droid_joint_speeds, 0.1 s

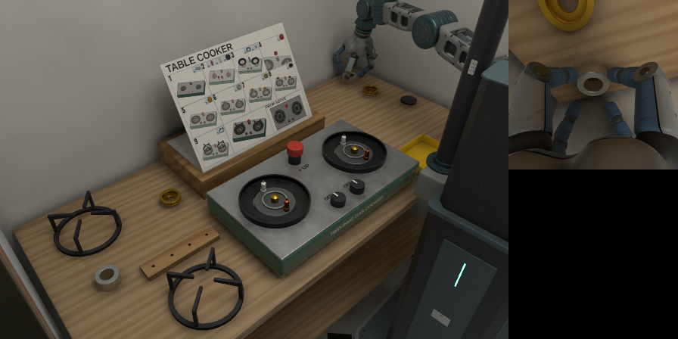R joints -61 -12 74 28 2 64 -41, 328 728 53, 8 22 -97, -38 91 18, 64, tips 0 -41 158, 41 0 158, 0 42 158, -41 0 158. Torso joints 587. Base. Camera -986 -129 832, 52 56 -64, 72 -69 -2

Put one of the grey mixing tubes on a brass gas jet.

[0.05, -0.07, 0.07, 0.11, -0.01, -0.18, 0.02, 0.60, 0.000, 0.000, 0.000, 0.000, 0.000, 0.000, 0.000, 0.000, 0.000, 0.000, 0.000, 0.000, 0.000, 0.000, 0.000, 0.00]
